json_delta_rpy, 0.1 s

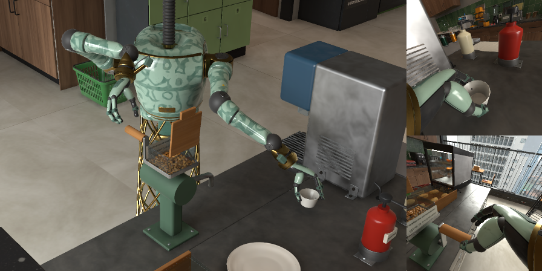R 478 -88 312, 40 41 -82, 71 -70 0, 46, tips 13 10 105, 18 69 105, 3 69 105. L 494 465 64, 53 11 -84, 21 -98 0, 53, tips 13 -12 104, 18 -82 106, 3 -72 105. Camera 1957 134 1083, -87 0 -49, -2 100 3

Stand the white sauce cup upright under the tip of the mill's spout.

{"left": {"position": {"x": -1.1, "y": -0.2, "z": 0.5}, "grip": 0.47}}
